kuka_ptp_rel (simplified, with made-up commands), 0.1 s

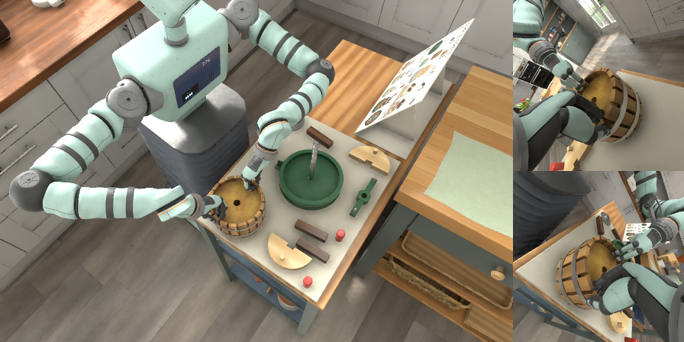R joints 72 98 -71 128 123 -50 -38, 414 -261 111, 20 -11 -97, 9 99 -9, 3, tips 14 31 104, 20 47 105, 5 47 105. L joints 80 25 -59 100 97 -79 12, 427 -110 110, 11 1 -99, 8 100 2, 3, tips 13 -31 104, 21 -46 106, 6 -47 105. Torso joints 197. Base. Camera 794 -448 1016, -37 35 -86, 75 65 -6

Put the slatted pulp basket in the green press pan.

R: PTP_REL {A1 2.33, A2 0.90, A3 1.71, A4 0.05, A5 3.29, A6 -3.52, A7 1.65}
R: GRIP(0.0)
L: PTP_REL {A1 2.63, A2 0.73, A3 0.78, A4 0.35, A5 2.67, A6 -1.20, A7 2.04}
L: GRIP(0.0)
